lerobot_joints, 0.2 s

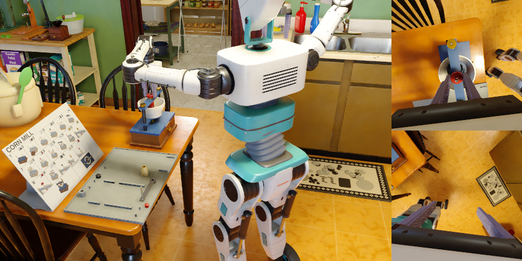R joints -9 128 31 100 -49 99 -152, 364 -355 1215, 0 0 -100, 0 -100 0, 128. L joints 93 41 -87 78 91 -95 -10, 548 263 999, 0 0 -100, -73 -68 0, 37. Torso joints 392. Base. Camera -1022 916 1732, 76 -43 -49, -51 -86 -3
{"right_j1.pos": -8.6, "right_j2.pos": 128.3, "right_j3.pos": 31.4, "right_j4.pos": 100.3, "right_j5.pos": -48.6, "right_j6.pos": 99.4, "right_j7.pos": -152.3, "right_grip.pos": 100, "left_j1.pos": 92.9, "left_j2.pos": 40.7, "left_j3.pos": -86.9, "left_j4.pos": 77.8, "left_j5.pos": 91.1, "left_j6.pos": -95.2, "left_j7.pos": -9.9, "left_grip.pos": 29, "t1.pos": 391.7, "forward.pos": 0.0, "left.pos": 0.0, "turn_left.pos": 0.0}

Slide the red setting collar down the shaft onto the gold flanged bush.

{"right_j1.pos": -8.6, "right_j2.pos": 128.3, "right_j3.pos": 31.4, "right_j4.pos": 100.2, "right_j5.pos": -48.6, "right_j6.pos": 99.4, "right_j7.pos": -152.3, "right_grip.pos": 100, "left_j1.pos": 92.9, "left_j2.pos": 40.7, "left_j3.pos": -86.9, "left_j4.pos": 77.8, "left_j5.pos": 91.0, "left_j6.pos": -95.1, "left_j7.pos": -9.8, "left_grip.pos": 40, "t1.pos": 391.7, "forward.pos": 0.2, "left.pos": 0.0, "turn_left.pos": 0.0}
